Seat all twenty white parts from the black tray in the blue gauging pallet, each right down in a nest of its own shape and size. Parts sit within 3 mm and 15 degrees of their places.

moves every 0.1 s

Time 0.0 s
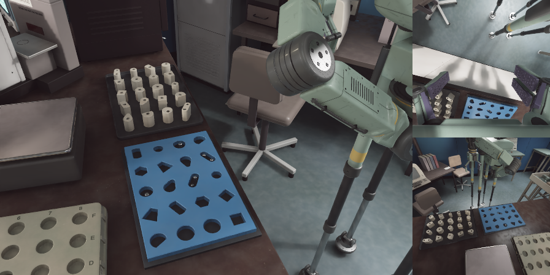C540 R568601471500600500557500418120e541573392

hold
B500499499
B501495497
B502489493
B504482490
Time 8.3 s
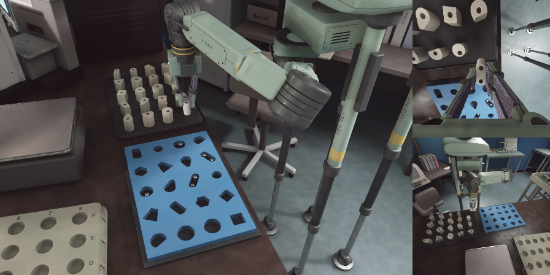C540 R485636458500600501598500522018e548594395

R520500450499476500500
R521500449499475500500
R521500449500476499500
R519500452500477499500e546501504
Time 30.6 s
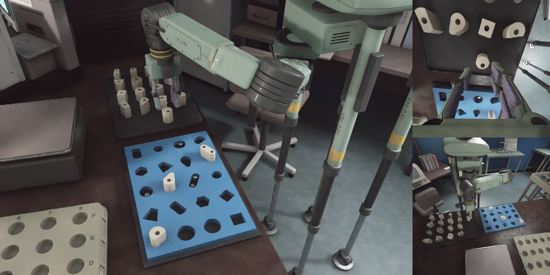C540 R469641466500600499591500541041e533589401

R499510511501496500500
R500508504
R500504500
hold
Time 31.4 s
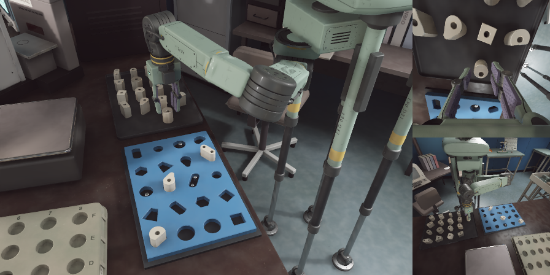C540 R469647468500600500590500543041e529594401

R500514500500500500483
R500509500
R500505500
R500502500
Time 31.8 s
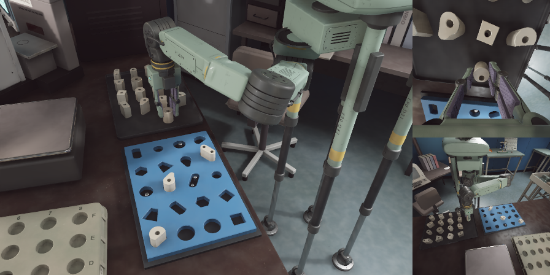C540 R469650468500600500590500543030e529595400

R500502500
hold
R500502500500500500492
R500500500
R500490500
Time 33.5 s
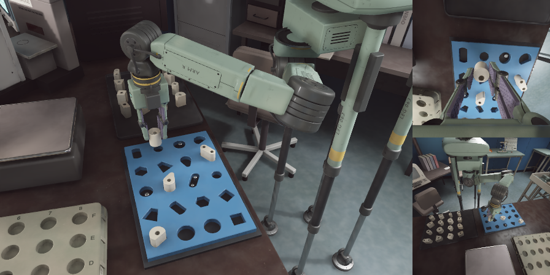C540 R464636421501600501593499536030e548596394

R496501441499503501500
R495501444499503500500
R495501448499502500500
R496505459499502500500
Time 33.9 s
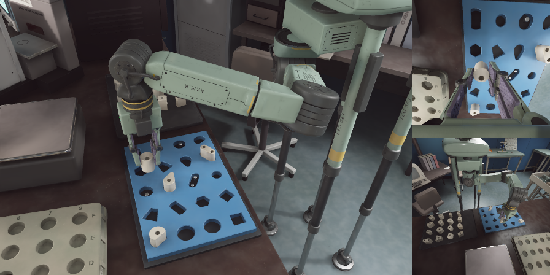C540 R463636398500600501594499533030e550598394

R498511472
R498516486
R499517495
R499515499
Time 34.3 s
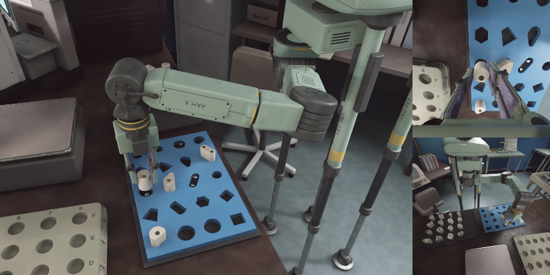C540 R462642390500600500595500532030e550601393

R500510500
hold
R500501500
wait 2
R500501501500501500500
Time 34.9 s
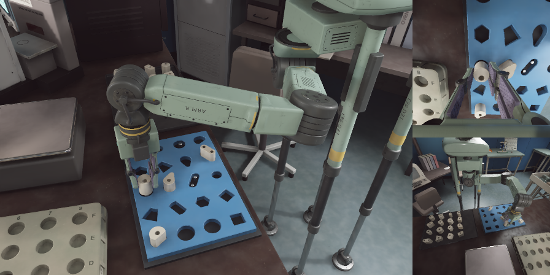C540 R462645390500600500595500532030e550603392

R500503501500502500500
R500504500500502500500
R500505500
R500505500
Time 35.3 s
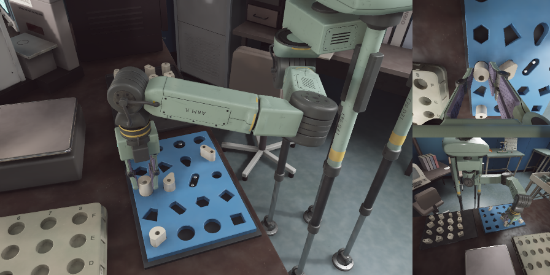C540 R462646391500600500595500530030e550603392

R500505500
R500505500
R500505500
R500505500
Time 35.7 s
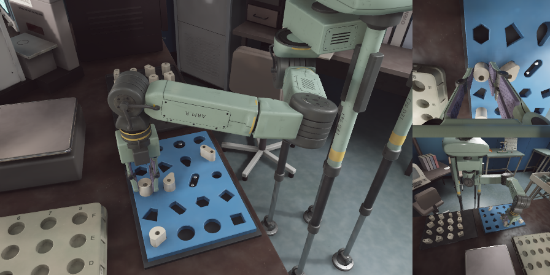C540 R462648391500600500595500530030e550604392

R500505500
hold
R500502500
hold
hold
R500500500
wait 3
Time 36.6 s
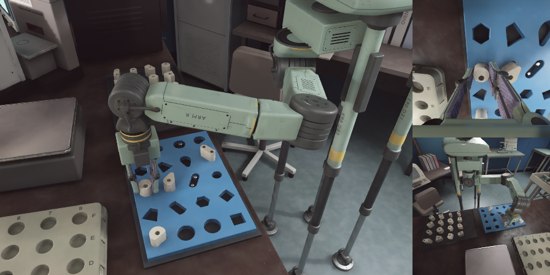C540 R462649390500600500595500530030e551605392

R500500500500500500510
R500500500500500500509
hold
hold
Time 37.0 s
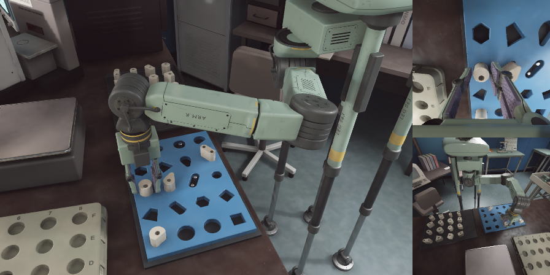C540 R462649390500600500595500530039e551605392

R500496500
R500486500
R499477503
R497477509500499500500
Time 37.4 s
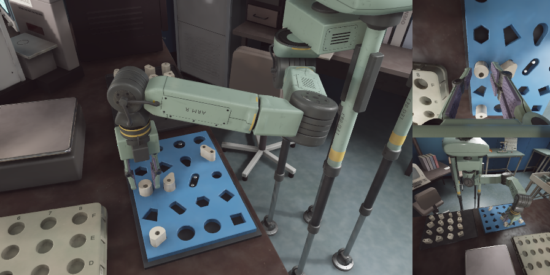C540 R462644391500600500595500530039e550602392

R494482519500498500491
R489491532500497500500
R485498543500496500500
R483500551500495500500
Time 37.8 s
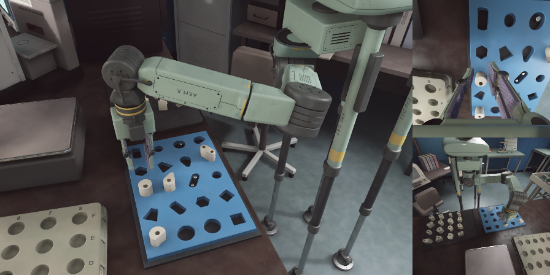C540 R458640403500600500594500534030e546599394

R482500555500495500500
R482500556500494500500
R482500556501494500500
R482500556501495500500
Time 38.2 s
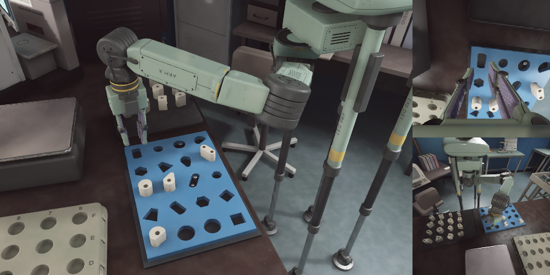C540 R451640426500600500591500541030e535596398

R482500554501495500500
R482500556501495500500
R481500556500494500500
R481500556500495500500
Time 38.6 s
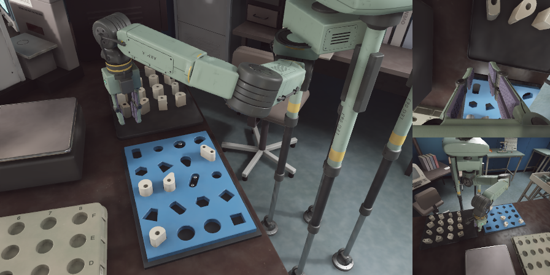C540 R443640448500600500588500548030e521593405

R482500554500495500500
R483500553501495500500
R485502546501495501500
R489506534
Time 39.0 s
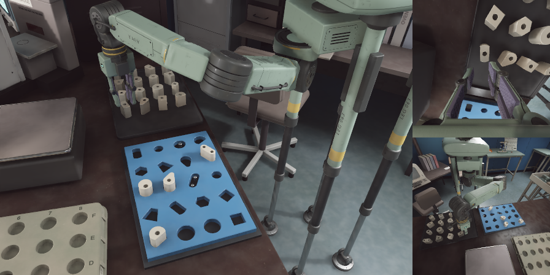C540 R437640470501600500584500554030e508591416

R493509521500498500500
R496509510
R499507503
R500504500
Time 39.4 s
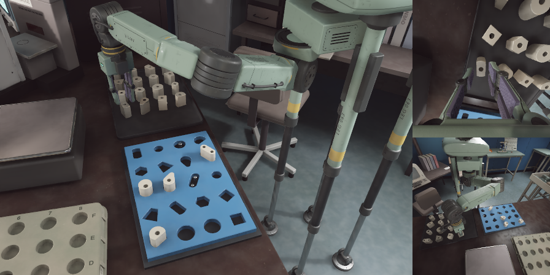C540 R435643476501600500583500556030e504592419

hold
hold
hold
R500507500
R500514500500499500500
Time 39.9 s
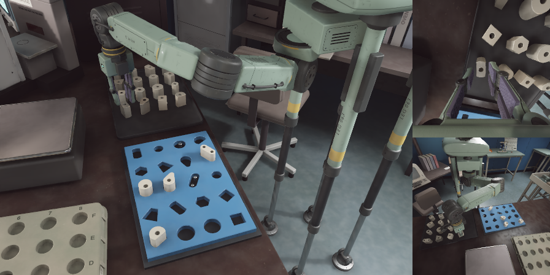C540 R435645476500600500583500556030e504592418

R500517500
R501514500500500500483
R501509500
R500506500
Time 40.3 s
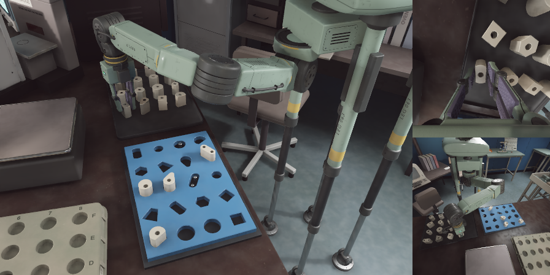C540 R435650476500600500583500556023e503595417

hold
hold
R500490500
R500477499
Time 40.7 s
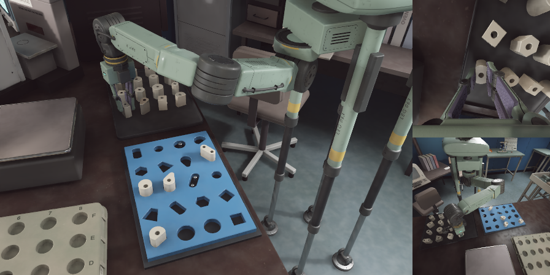C540 R435650476501600500583500556020e504594418

R502466494500501501490
R505465486500502500500
R509476472500504500500
R513490460500506500500
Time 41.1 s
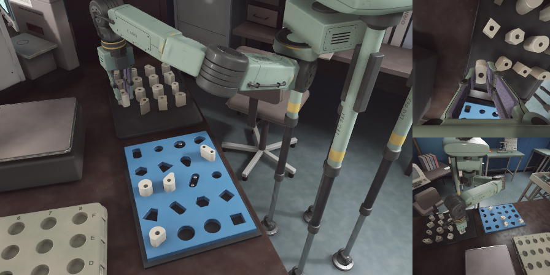C540 R437637470500600500584500554020e508589416

R517499450500508500500
R518500445500509500500
R519500443500509499500
R519500444500509499500
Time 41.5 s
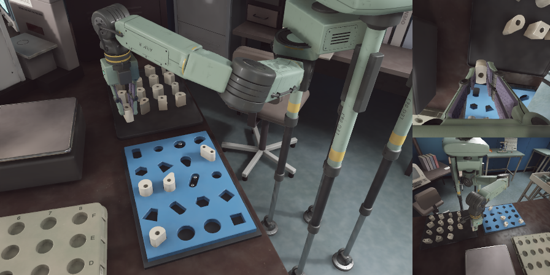C540 R444636448500600501590500543020e522592405

R518501446499509500500
R516501451499508500500
R513505461499506500500
R509510473500504500500
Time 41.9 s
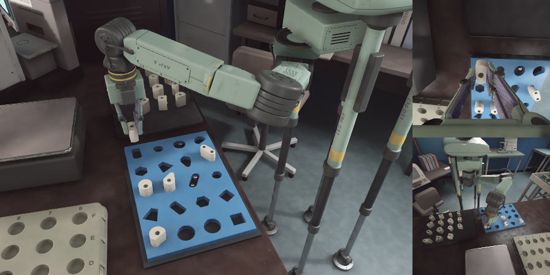C540 R450637428500600500594500533020e533596398

R505515486
R502518495
R500515500
R499510501
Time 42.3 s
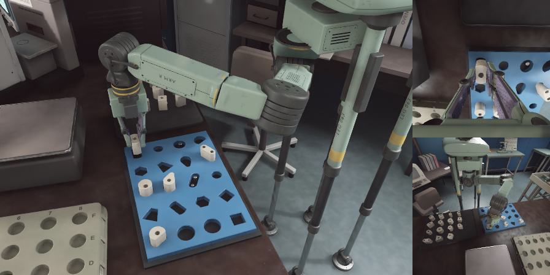C540 R451644425500600500595500531020e536599396

R500504500
hold
R500500500
hold
R500501500500501500500
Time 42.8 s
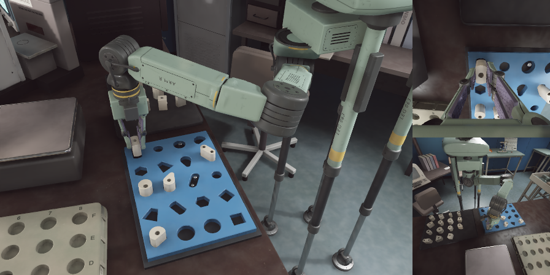C540 R451645425500600500595500531020e536600396

R500502500
R499503499500501500500
R499504500
R500505500
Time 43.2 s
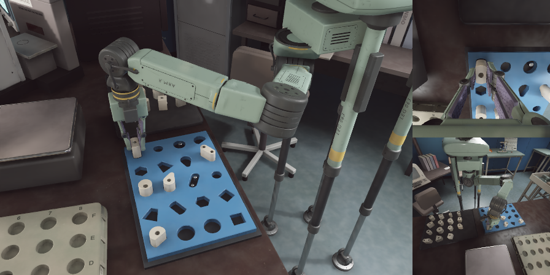C540 R451646425500600500595500530020e536601396

R500505500
R500505500
R500505500
R500505500
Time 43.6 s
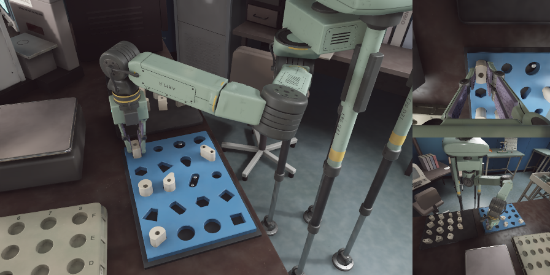C540 R451648425500600500595500530020e536602396

R500505500
R500505500
hold
R500502500
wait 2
